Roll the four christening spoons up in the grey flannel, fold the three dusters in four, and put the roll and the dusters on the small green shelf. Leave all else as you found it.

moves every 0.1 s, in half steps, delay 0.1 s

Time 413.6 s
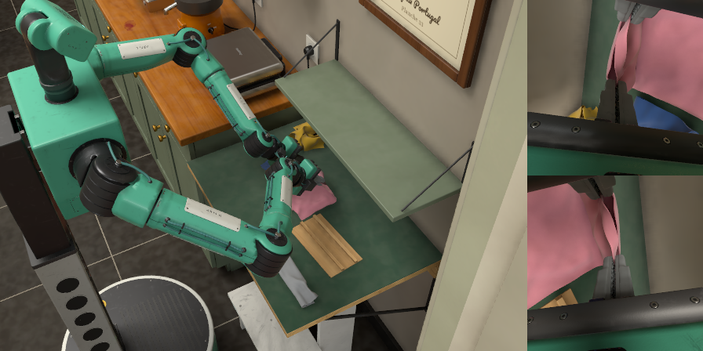C546 R528851577558568545561427531003e486788465 L518850597571567520439573469002e426761643

R463536473494500510500e498502488 L463538471494500512500
R467536473494500510500 L465538473496500510500
R469538473496500510500 L465536473496500508500
R469538473496500508500 L467534473496500508500
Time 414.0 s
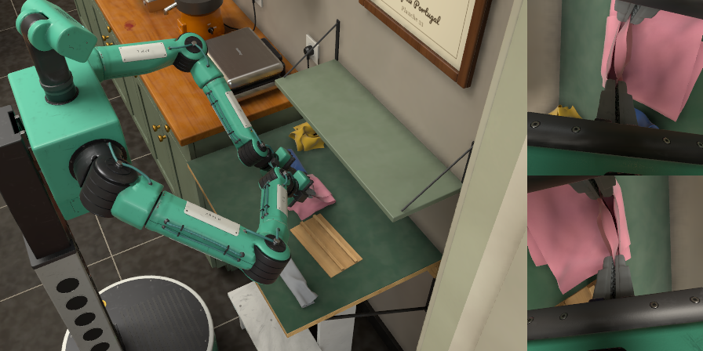C546 R521859571553574542567433533003e485789461 L511859591566573518434567467002e427765641

R470536477496500508500 L472532477496500508500
R480522488 L482520486
R492506496
hold
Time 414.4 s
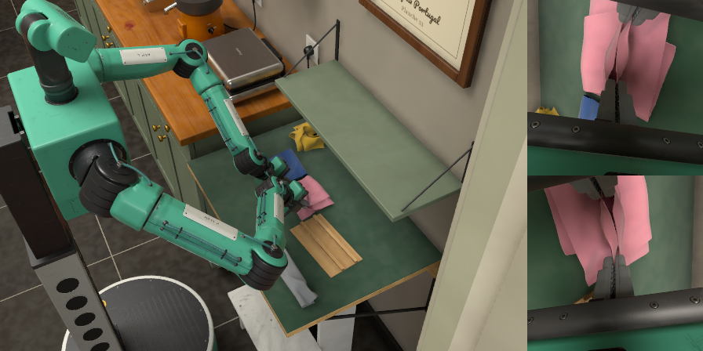C546 R516866567550577540570437534003e483791458 L506865587563576516431564465002e426769639

L498498502
R496498500
R492506496 L492504498500500502500
R488514494498500502500 L486510494498500502500
R488516494 L486512492498500502500
